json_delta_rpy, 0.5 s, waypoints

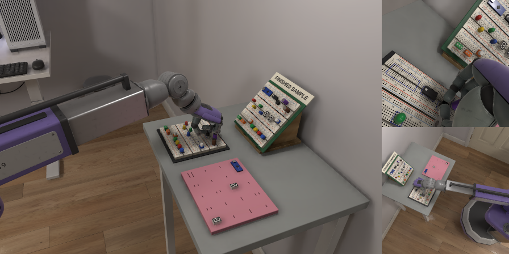R 699 396 819, 0 0 -100, 97 23 0, 0, tips 18 37 104, 19 57 104, 7 33 77, -8 30 70, -18 31 62. Camera 597 -387 1379, 5 83 -56, 100 -7 -1

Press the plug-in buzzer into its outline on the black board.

{"arm": {"position": {"x": 0.4, "y": -0.4, "z": -4.5}, "thumb": {"thumb_x": 1.0, "thumb_y": 2.0, "thumb_z": -2.0}, "index": {"index_x": 0.4, "index_y": -2.8, "index_z": -1.4}, "middle": {"middle_x": 0.0, "middle_y": 0.0, "middle_z": 0.1}, "ring": {"ring_x": -0.3, "ring_y": 0.1, "ring_z": -1.0}, "little": {"little_x": 0.7, "little_y": 0.1, "little_z": 0.8}}}
